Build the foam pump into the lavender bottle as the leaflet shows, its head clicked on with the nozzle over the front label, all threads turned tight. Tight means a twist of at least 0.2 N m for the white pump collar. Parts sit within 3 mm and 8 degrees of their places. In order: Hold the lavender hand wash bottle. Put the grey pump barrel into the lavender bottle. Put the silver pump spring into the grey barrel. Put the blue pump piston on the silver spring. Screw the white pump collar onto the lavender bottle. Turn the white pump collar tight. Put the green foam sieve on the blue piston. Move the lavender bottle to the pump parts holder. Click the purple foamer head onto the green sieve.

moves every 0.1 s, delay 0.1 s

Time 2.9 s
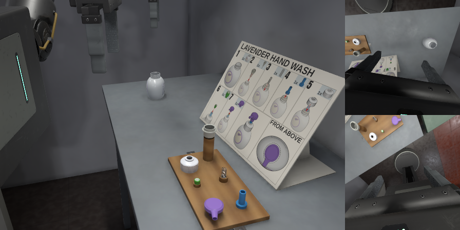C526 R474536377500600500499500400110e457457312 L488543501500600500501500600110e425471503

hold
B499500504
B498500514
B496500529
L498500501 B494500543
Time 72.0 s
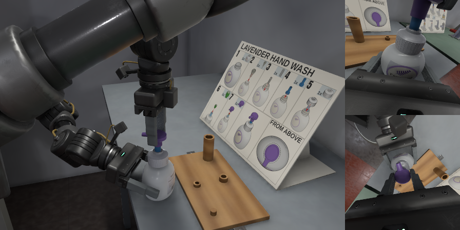C526 R492589400500600500534500594040e515499347 L497616399592526470469500405095e408611480

R501514499500499501500
R501514499
R501513499
R501508499
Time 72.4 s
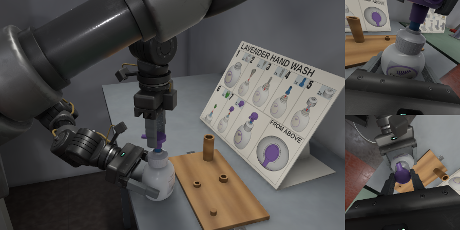C526 R492590401500600501533499594040e515500347 L497616399592526470469500405095e408611480

R501503499
R501502499
hold
hold
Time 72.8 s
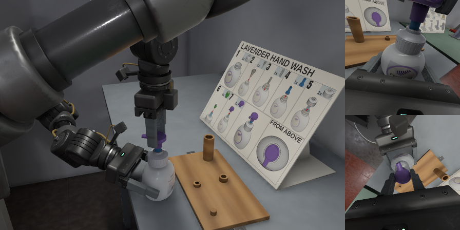C526 R492589400500600500533500594040e515500347 L497616399592526470469500405095e408611480

R500502500500500500530 L500500500500500500515
R500500500
R501497500 L496499501
R501493499 L490497503
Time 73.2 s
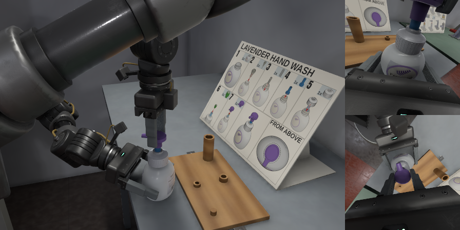C526 R492589400499600500533500594056e515499347 L496616399592526470469500405110e407611480

R500481500 L478494507
R499471500e490478493 L468491510
R499464500e483467492 L462490512
R499465500e482467491 L463489512
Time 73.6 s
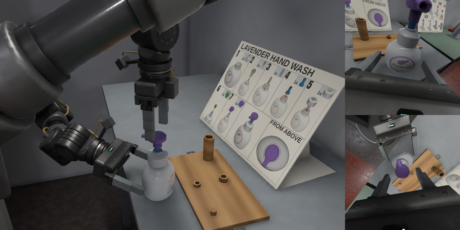C526 R492581400499600501533500594070e513495345 L487613402592526470469500405110e402613482

R500473500 L472492509
R501483500 L483495505
R501493500 L493498502
R501498500
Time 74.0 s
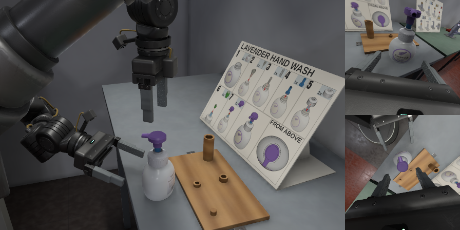C526 R492571400500600501533500594070e508485342 L477610405592526470469500405110e392617483

hold
hold
hold
hold
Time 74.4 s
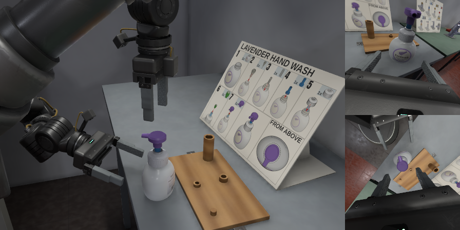C526 R492571400499600500533500594070e508485342 L477610405592526470469500405110e392617483

hold
hold
hold
hold
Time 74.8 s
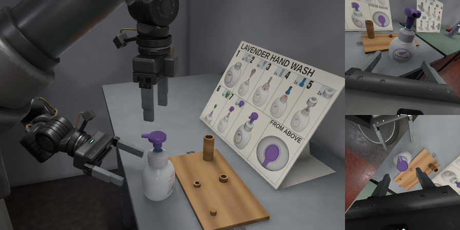C526 R492571400499600500533500594070e508485342 L477611405592526470469500405110e392617483

hold
hold
hold
hold
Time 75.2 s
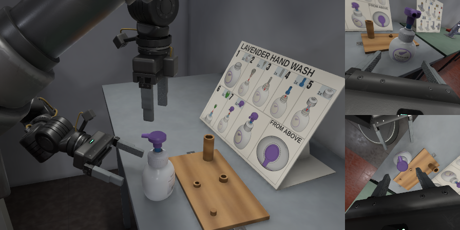C526 R492571400499600500533500594070e508485342 L477611405592526470469500405110e392617483

done
